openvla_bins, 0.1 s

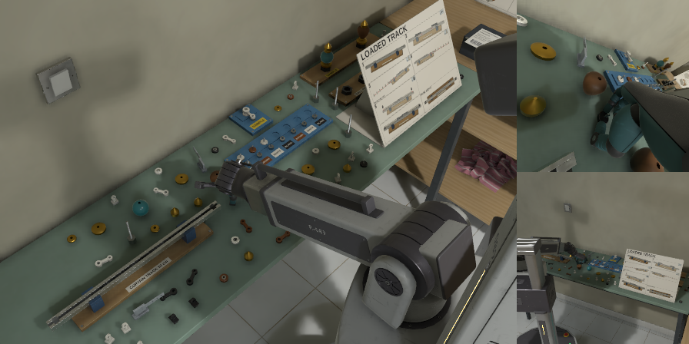R -66 65 1565, 0 67 75, 10 -74 66, 3, tips 17 31 104, 18 65 104, 6 34 81, -8 30 73, -17 31 65. Base. Camera 1203, 0 -67 -74

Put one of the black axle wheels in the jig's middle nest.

128 127 127 128 128 128 2 128 128 128 128 128 128 128 128 128 128 128 127 128 128 128 128 128 128
